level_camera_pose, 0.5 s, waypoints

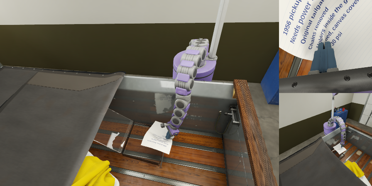R 88 1128 634, -33 94 -12, -32 0 95, 2. Base. Camera 1309, -8 71 70, 99 11 0
R522782409467594488468500595002 B500500500

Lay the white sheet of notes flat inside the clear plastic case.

R502782417466593486462500593003
